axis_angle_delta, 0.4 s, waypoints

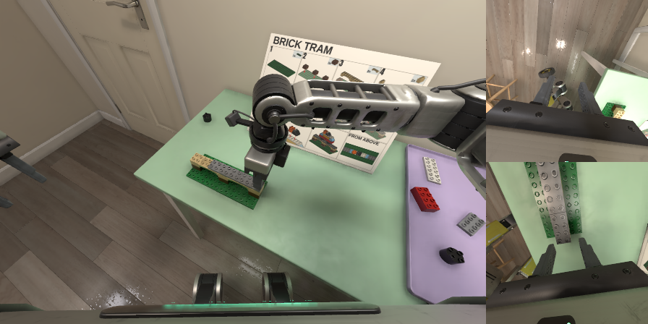R 356 -50 87, 0 -1 -100, 90 -43 1, 46. L 280 400 171, 0 0 -100, 88 -48 0, 46. Base. Head -1 53. Camera 114 0 460, 61 -1 -80, -1 -100 0

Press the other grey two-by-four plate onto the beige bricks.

right position: -2.6 -14.7 0.1; rotation: 0.00 0.00 1.00 14.9
left position: 0.0 -0.1 0.0; rotation: 1.00 0.02 0.05 0.1
base: 0.0 0.0 0.0
